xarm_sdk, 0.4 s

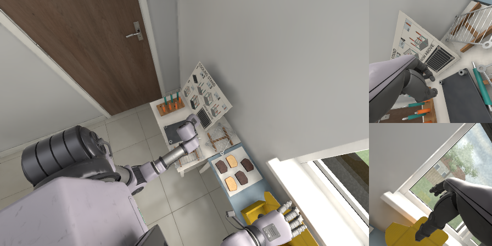R 426 -211 1128, 62 -24 -75, 75 -7 65, 96, tips 15 -12 123, 26 105 124, 5 106 125, -16 106 122, -40 102 103. L 433 332 930, -6 45 -89, -100 -10 1, 8, tips 15 -30 124, 22 -63 126, 5 -44 74, -11 -40 66, -27 -38 59. Base. Head 55 65. Camera 195 50 1722, 24 35 -90, 82 -57 0
right.set_servo_cartesian([426.4, -211.1, 1128.1, 138.8, 7.9, 78.0])
right.set_gripper_position(850)
right.move_thumb(15.0, -12.0, 123.1)
right.move_index(25.9, 105.4, 124.4)
right.move_middle(5.0, 106.3, 125.3)
right.move_ring(-16.1, 106.2, 121.7)
right.move_little(-39.7, 102.0, 103.2)
left.set_servo_cartesian([432.7, 331.8, 930.3, 179.1, 27.0, -85.0])
left.set_gripper_position(73)
left.move_thumb(14.5, -30.1, 124.0)
left.move_index(21.9, -62.8, 125.6)
left.move_middle(5.0, -43.8, 74.2)
left.move_ring(-11.3, -40.2, 66.2)
left.move_little(-27.1, -37.7, 59.1)
base.move(0.0, 0.0, 0.0)
head.move(55.4, 64.6)

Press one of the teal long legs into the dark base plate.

right.set_servo_cartesian([426.6, -211.0, 1128.2, 138.8, 7.9, 78.0])
left.set_servo_cartesian([424.3, 317.5, 915.7, 173.8, 22.0, -103.8])
left.set_gripper_position(64)
left.move_thumb(14.7, -30.2, 124.0)
left.move_index(22.4, -62.7, 125.6)
left.move_middle(5.0, -43.8, 74.3)
left.move_ring(-11.4, -40.2, 66.4)
left.move_little(-27.1, -37.7, 59.2)
base.move(0.0, 0.3, 0.0)
head.move(55.2, 64.6)
